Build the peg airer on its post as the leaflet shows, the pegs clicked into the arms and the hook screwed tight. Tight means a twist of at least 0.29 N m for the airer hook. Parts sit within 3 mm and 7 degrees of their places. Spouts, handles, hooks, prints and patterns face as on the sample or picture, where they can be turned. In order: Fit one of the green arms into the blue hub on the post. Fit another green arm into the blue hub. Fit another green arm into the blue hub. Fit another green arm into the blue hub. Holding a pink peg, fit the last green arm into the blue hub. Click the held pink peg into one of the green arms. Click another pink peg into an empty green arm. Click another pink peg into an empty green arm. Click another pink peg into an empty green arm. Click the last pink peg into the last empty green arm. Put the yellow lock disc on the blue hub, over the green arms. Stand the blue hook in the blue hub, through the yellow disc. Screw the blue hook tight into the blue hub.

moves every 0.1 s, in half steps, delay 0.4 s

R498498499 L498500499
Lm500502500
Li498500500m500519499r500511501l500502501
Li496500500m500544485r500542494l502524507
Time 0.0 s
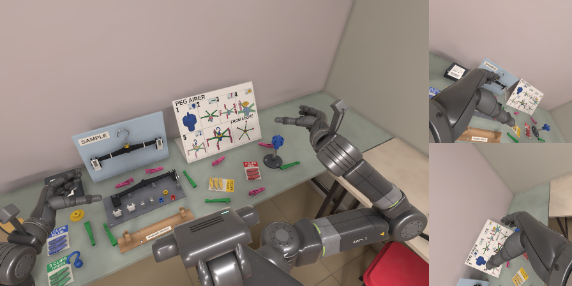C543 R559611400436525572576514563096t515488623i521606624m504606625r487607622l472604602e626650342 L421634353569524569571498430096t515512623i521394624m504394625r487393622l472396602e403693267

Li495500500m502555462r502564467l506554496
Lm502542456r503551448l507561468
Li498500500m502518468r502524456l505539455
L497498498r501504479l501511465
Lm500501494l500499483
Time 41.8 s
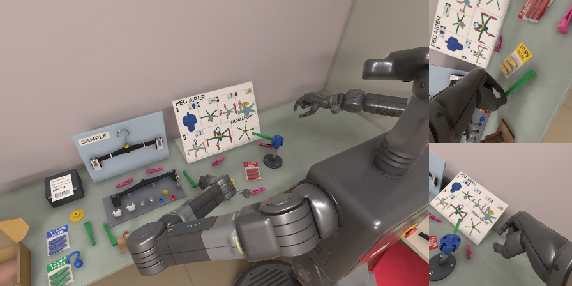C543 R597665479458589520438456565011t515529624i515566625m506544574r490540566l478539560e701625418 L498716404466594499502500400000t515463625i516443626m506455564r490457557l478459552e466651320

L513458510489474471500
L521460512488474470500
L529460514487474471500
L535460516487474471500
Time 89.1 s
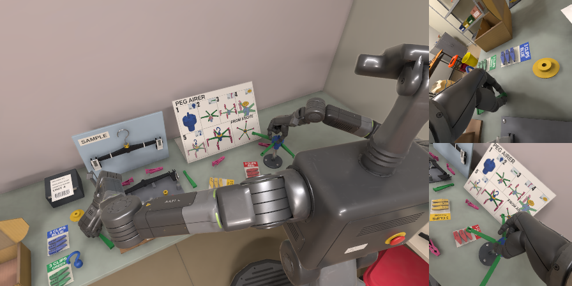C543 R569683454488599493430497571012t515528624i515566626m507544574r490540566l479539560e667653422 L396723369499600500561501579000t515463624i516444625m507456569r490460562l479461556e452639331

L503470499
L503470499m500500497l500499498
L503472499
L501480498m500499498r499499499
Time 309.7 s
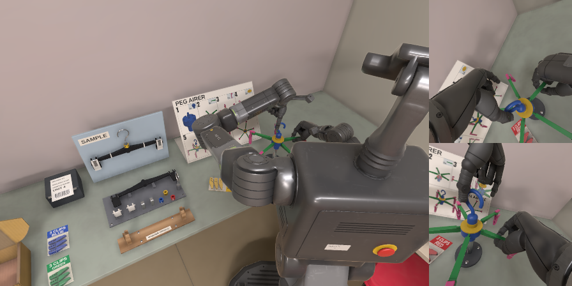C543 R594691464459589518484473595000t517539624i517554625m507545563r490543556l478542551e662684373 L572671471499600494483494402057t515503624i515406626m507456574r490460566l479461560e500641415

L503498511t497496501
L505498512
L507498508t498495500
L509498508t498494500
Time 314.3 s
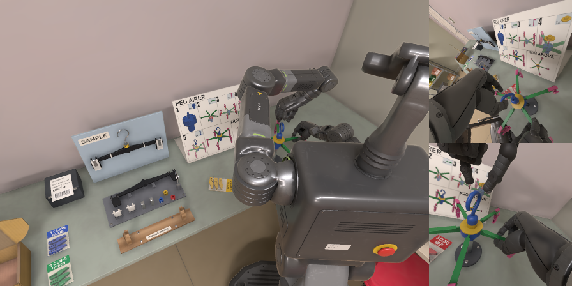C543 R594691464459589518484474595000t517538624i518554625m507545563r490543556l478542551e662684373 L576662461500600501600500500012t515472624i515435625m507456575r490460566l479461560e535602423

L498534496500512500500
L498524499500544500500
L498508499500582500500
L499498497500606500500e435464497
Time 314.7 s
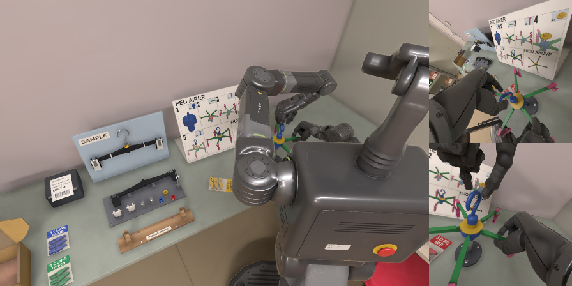C543 R594691464459589518484474595000t517538624i518554625m507545563r490543556l478542551e662684373 L576665461500600500600500495012t515472624i515435625m507456575r490460566l479461560e534602423

L498496496500610500500
L498496496500598500500
L499496497500582500500e433482491
L499498497500572500500
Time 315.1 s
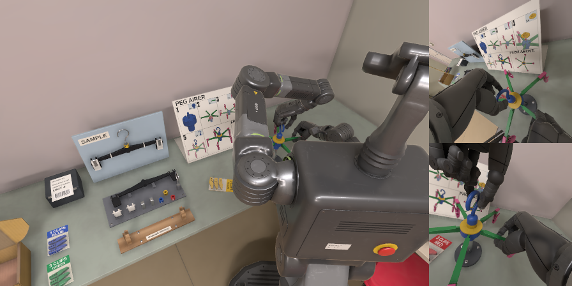C543 R594691464459589518484474595000t517538624i518554625m507545563r490543556l478542551e662684373 L576670461500600500591500459012t515472624i515435625m507456575r490460566l479461560e530602424

L501498498500570500500
L499498497500570500500t497500501e436494486
L499498497501570498500
L499498497501570498500t494500500
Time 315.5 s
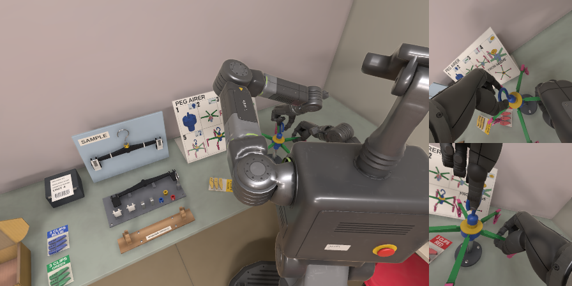C543 R594691464459589518484474595000t517538624i518554625m507545563r490543556l478542551e662684373 L576670461500600500549500413012t517472624i515433625m507456575r490460566l479461560e517596422

L501500498500568500500t493500500i501503500e447498483
L501500498500554500500t491500499i501504499
L501498498500538500500t490500499i501505499
L501500498500528500500t488500499i501506499
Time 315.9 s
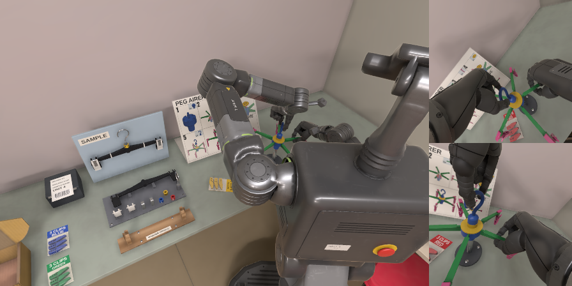C543 R594691464459589518484474595000t517538624i518554625m507545563r490543556l478542551e662684373 L576670461500600500510500401013t520472625i514432626m507456575r490460566l479461560e505595419

L501500498500526500500t487501499
L501498498500526500500t486500499i501507498
L499498497499524497500t485500499i502508498
L499500497499526497500t484500499
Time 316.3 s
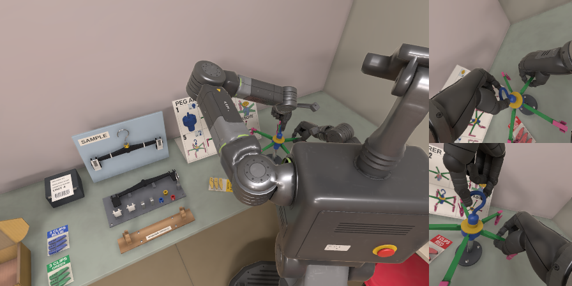C543 R594691464459589518484474595000t517537624i518553625m507545563r490543556l478542551e662684373 L576670461500600501472500404013t521472624i514431626m507456575r490460566l479461560e497595417

R500498500500500500500 L501498498500500500500t483500498i502509498
L501498498t482499498
R500498500 L501498498t482499498i502509498
Lt483499498i502509498
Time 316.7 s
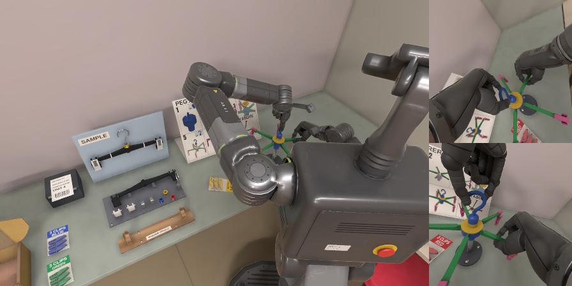C543 R594691464459589518484474595000t517536624i518552625m507545563r490543556l478542551e662684373 L576670461500600500458501409014t520473625i514431626m507456575r490460566l479461560e494595416

Rt498514496i501489495 Lt483498498i502510498
Lt486499498i502507498
L498498499500516500500t496494498i502508498m500500499r500500499l500500499
L498498499500534500500t498489497i502512497m500500497r500500497l500500497
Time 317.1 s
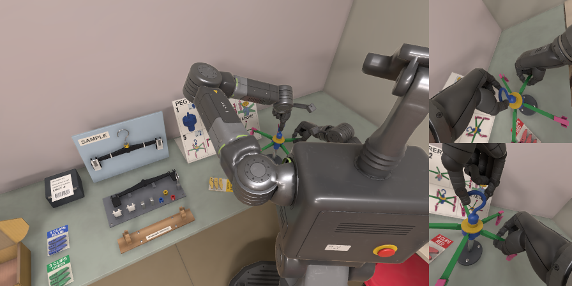C543 R595691463459590517484474595000t517536624i518552625m507545563r490543556l478542551e662684373 L576670461500600501461500408014t517473624i515432625m507456575r490460566l479461560e494596416

L498498499500536500500t498484496i503517496
L501498498500524500500t496480494i504522493m500500497r500500497
Lt494483495i504521494m500500497r500500497l501499498
Lt492487496i503518495m500500497r500500497l501499498
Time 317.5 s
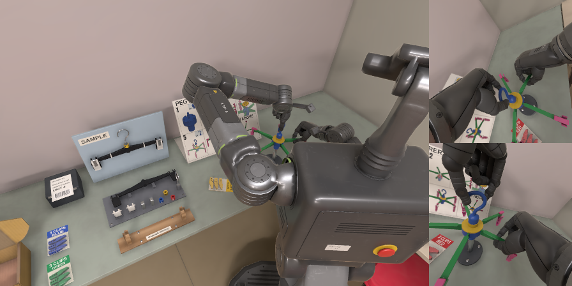C543 R594691463459590517484474595000t517535625i517551624m507545563r490543556l478542551e662684373 L576670461500600501459500409013t518473624i515432625m507456575r490460566l479461560e494596416

Lt491491497i502514496m500500497r500500497l501499498
Lt491494499i502510498m500500497r500500497l500500498
Lt490497499i501508498m500500497l500500498
L501498498500500500500t490497500i501507499m500500497r500499498l500500498
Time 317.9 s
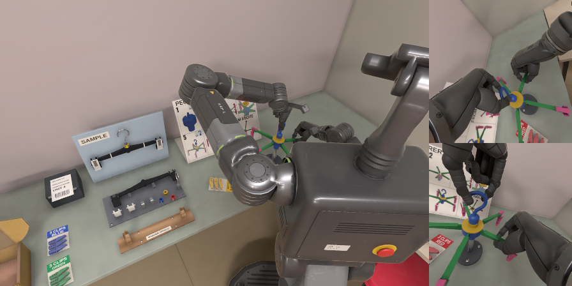C543 R594691463459590517484474595000t516535625i517552624m507545563r490543556l478542551e662684373 L575670461499600501445500416008t525468623i515433625m507456571r490460562l479461556e492596415

Li501508498m500499498l500499499
Lr499498500
hold
L501498498500500500500
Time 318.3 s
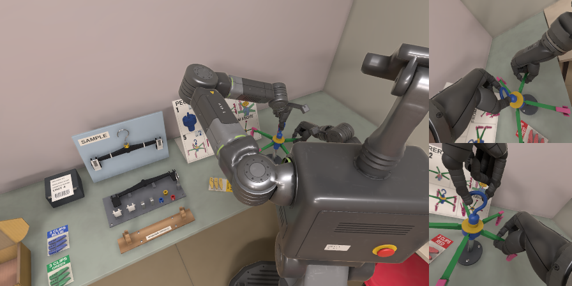C543 R594691463459590517484474595000t516535625i517552624m507545563r490543556l478542551e662684373 L575670461499600501445500416010t525470624i514432626m507456566r491460559l479460553e492596415

Ri502490496
Lm500501501l500500501
hold
Lt492496499
L502498497501478498500t492498499i501506499m500500502r500500501l501501501
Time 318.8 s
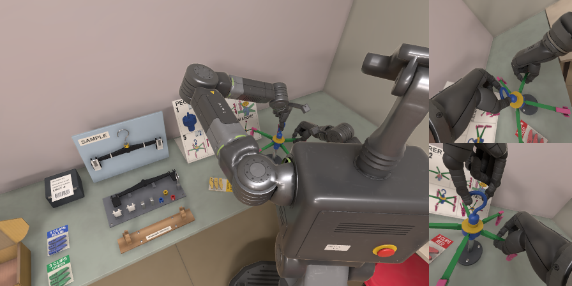C543 R594691463459590517484474595000t516536625i517552624m507545563r490543556l478542551e662684373 L575670461499600500447500415011t525470624i515432626m507455565r490458558l478459553e492596415

Rt498512496i501491496 L503498495501442498500t492502499i501502499m500501503r500500502l501502503
Rt499505499i500496499 L503498495501414498500t491505500i500499500m499500507r501503504l500501503e557498521
Rt500499500i500499500 L502498497501406498500t493505500i501498500r500501506l501502503
Rt501497500i501500499 L501488498502430501500t494504500i500497500l501501503
Rt501497500i501500499 L499476497t498502500i500499500m500500502
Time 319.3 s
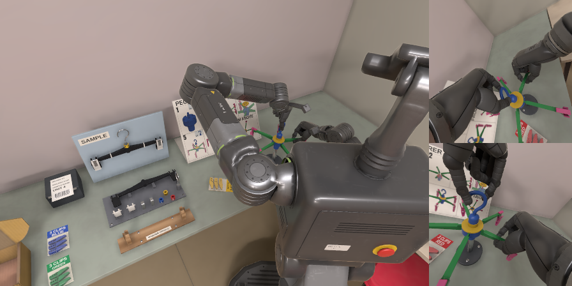C543 R594691463459590517484474595000t516536624i517553625m507545563r490543556l478542551e662684373 L575670461499600500451500413011t524470624i515433626m507456566r490458559l478459554e492596415

R499492497t500497500i500502499 L498462499m500500502
R499482497t499495500i499505500m500500501 L495456497500500500500t501502500i500498500l500500501e493474492
R499466497t499491500i498512501m500501503r500499502l500498504 L480456498t501507501i500493500e480472486
R501454498t499499500i499505501m500499506r500498506l500499503 L459462499t501513501i500488500e458480480
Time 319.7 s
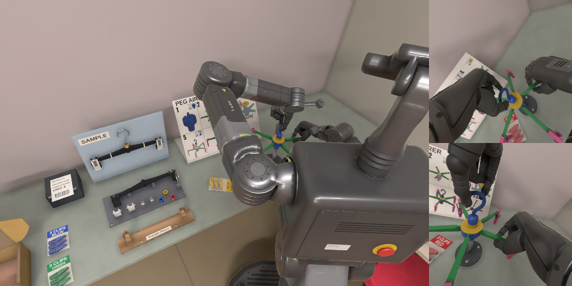C543 R594691464459590518484474595000t516535625i517554625m507545563r490543556l478542551e662684374 L576669461500600501504501400017t515475624i515431626m506457573r490460565l479461558e503596419

R514450496t499496500i499507501m500499504r500499504l501497504 L431466499t500516500i500484500e434486471
R529450494t499493500i499509500m500498507r500497504l501499504 L415468499t500513500i500487500e422490464
R550452490t499486500i499515500r500498504l501499504 L415474499e425492461
R567452488t500483500i500517500m499500505 L429480498t500504500e441494466
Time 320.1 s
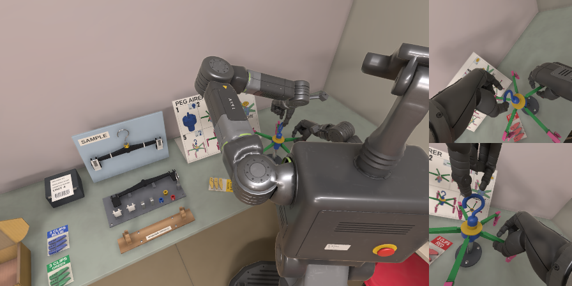C543 R594688464459589518484474595008t516530625i516560625m507545564r490543556l478541552e662683374 L575662461500600501507501400021t515478624i515428626m506457574r490460566l479461559e502592418

R579454488t500482500i500518500 L457488498e462500478
R581454487i500512500r500500502l500500501 L483492497e484500491
R573462489m500500501
R559470490
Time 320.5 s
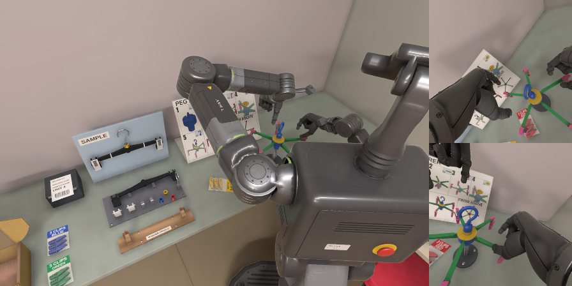C543 R600679463459589518484474595021t515522625i515572626m507543572r490540562l479539557e666681377 L560656461500600501507501400045t515494625i515411626m506457574r490460566l479461559e488589411

R536482493r500501501
R515490495
R502496497
hold
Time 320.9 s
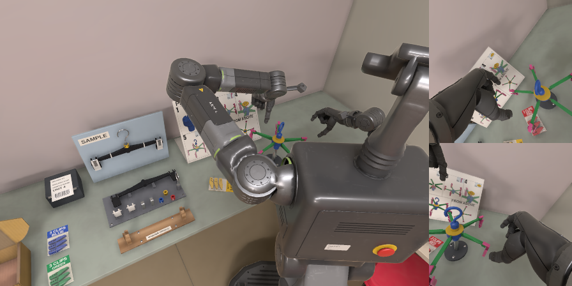C543 R614671461459589518484474595047t515505625i515589626m506544574r490539565l479539559e677676375 L554654461500600501507501400047t515496625i515411626m506457574r490460566l479461559e484589408

hold
hold
hold
hold
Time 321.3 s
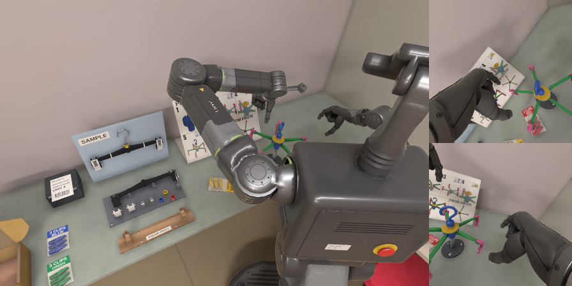C543 R619668461459589518484474595048t515504625i515589626m506544574r490540566l479539559e680674374 L555655461500600501507501400047t515496625i515411626m506457574r490460566l479461559e484589408

hold
hold
hold
hold
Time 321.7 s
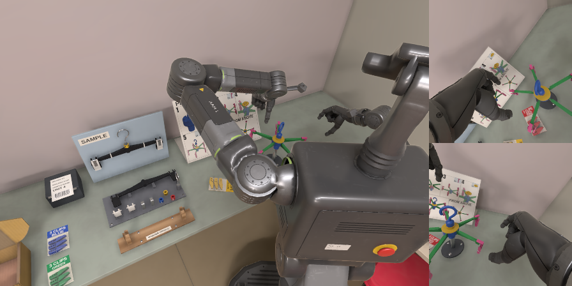C543 R619668461459589518484474595048t515504625i515589626m506544574r490540566l479539559e680674374 L555655461500600501507501400047t515496625i515411626m506457574r490460566l479461559e484589408

hold
hold
hold
hold
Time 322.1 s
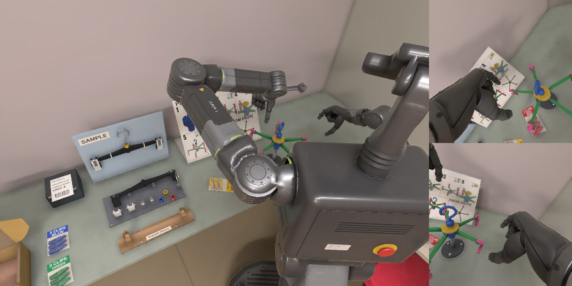C543 R619668461459589518484474595048t515504625i515589626m506544574r490540566l479539559e680674374 L555655461500600501507501400047t515496625i515411626m506457574r490460566l479461559e484589408

done
